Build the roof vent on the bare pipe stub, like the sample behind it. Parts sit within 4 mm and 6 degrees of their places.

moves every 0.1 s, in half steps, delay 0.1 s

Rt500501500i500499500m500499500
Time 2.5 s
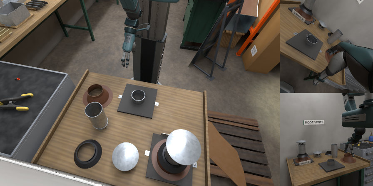C556 R487640407500600500465500406096t515488623i521606624m504606625e479510396

R491502495499506499500t500503501i500498501
R478506485496514496500t500511503i500493502m500496501
R467508477493520493500t500501500i500499500m500498500
R457510473488526492500
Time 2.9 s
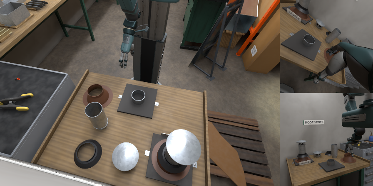C556 R484641405502600498459499409094t515494625i521601626m504604626e477510397

R453510471487530490500t500496499
R454510473486532489500
R457510473483532489500
R458510474483530489500
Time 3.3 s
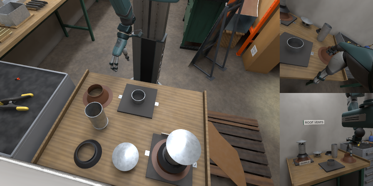C556 R475643398509599486439494421096t515491624i521603625m504604625e470512400

R458510477483528489500
R460510478483528489500
R460510481481528488500
R460510481481528488500
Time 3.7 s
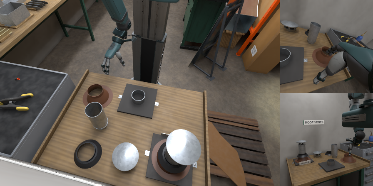C556 R467645393512595473424491435096t515490624i521603625m504604625e464516401

R459510480480528489500
R457510481479528488500
R457510481479528488500
R456510483479526488500
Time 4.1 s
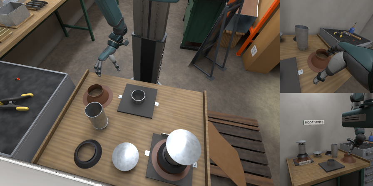C556 R457648387514587453410491457096t515490624i521603625m504604625e459521403

R453510483479526488500
R450512483479526488500
R447512480479526488500
R443512479479524488500
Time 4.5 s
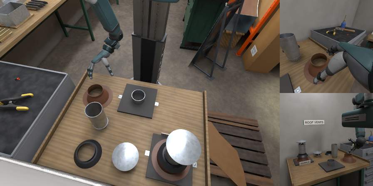C556 R447650382511577437403495477096t515490624i521603625m504604625e455527406

R444512480481520491500
R456510485487514493500
R470504491493508496500
R487502496497504500500
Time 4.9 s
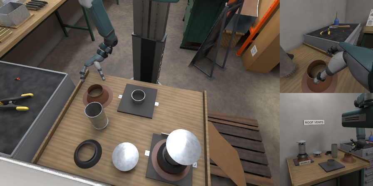C556 R436652377507568427400500491096t515490624i521603625m504604625e451531408

hold
R500500503500500500500
hold
R501504496t500497499i500503500m500503500
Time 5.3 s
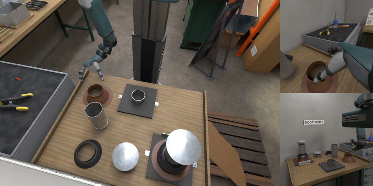C556 R436652377506568426400500492096t515490624i521603625m504604625e451532409

R505514489500498500500
R508528480500494500500
R511538471500494500500
R509538470500494500500
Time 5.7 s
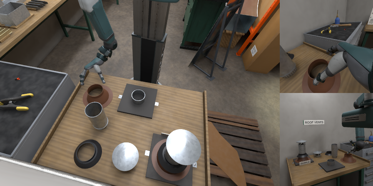C556 R437655375507567427401500490096t515488623i521606624m504606625e452535408

R508532474500494500500
R505526480
R501520484500496500500
R501514490
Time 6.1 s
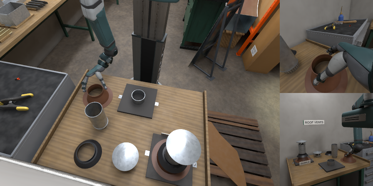C556 R438663368511567427401500486096t515487623i521606624m504606625e455542406

hold
R500500500
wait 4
R500500500500500500500
hold
hold
Rt500505501i500497501m500498500
Rt500510502i500490502m500488500
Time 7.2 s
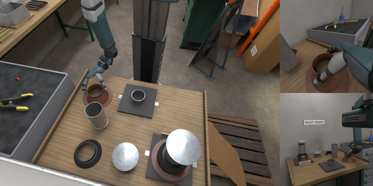C556 R439665367511568427401500485096t515488623i521606624m504606625e456544405

Rt500509501i500491501
Rt500507501i500493501m500489500
Rt500499500i500501500m500500499
Rt500509502i500495501m500498500
Rt501524502i499486502m500493500
Rt502536500i499478501m500488500
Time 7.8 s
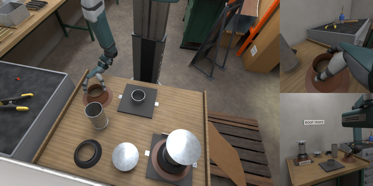C556 R439665367511568427401500485088t515495624i521598626m504597625e456544405

Rt502535499i499478501m500488500
R500488500m501487500
R500470500
R511450497500498500500
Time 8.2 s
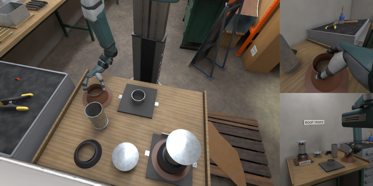C556 R439663368511568427401500485081t515500625i522594626m503597625e456543405

R530432495500494500500
R552424492500488500500
R570426487500484500500
R583436485500482500500
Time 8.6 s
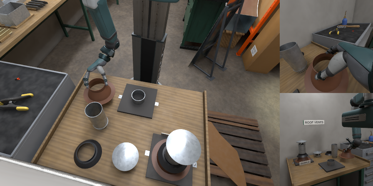C556 R447648366515568428402500479081t515500625i522594626m504597625e459529403

R592446488499480499500
R599458486499478499500
R603468488500476500500
R607482489500474500500
